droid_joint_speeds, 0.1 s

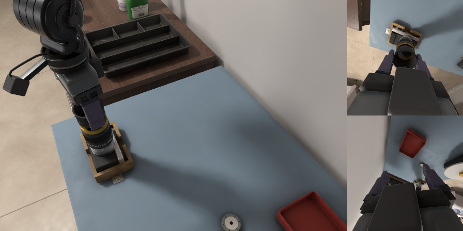R joints 46 39 -51 80 -72 -6 165, 530 -172 217, 7 53 -85, -78 -50 -37, 94. L joints 51 65 -97 133 -67 -40 160, 214 268 166, 0 0 -100, 18 -98 0, 58. Torso joints 590. Base. Camera 212 -117 552, 28 59 -76, 89 -45 -1

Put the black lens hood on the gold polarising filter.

[0.00, 0.00, 0.00, 0.00, 0.00, 0.00, 0.00, 0.00, -0.06, -0.01, -0.01, -0.07, 0.10, -0.03, -0.11, 0.45, 0.000, 0.000, 0.000, 0.00]
